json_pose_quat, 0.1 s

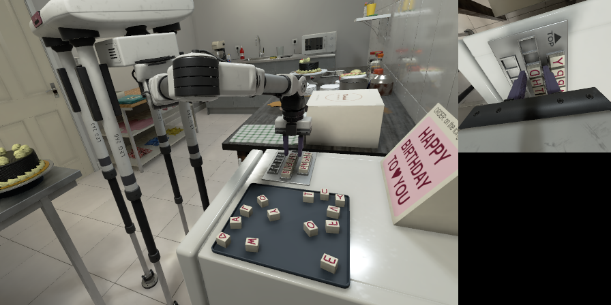R 584 247 36, 0 -1 -100, 93 36 -1, 34. Base. Camera 989 -406 409, -68 60 -42, 70 70 -12
{"arm": {"position": [0.584, 0.247, 0.036], "rotation": [0.002, 0.565, 0.825, -0.005], "gripper": 0.034}, "base": [0.000, 0.000, 0.000]}

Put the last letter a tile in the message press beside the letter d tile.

{"arm": {"position": [0.586, 0.236, 0.054], "rotation": [0.001, 0.601, 0.799, -0.005]}}
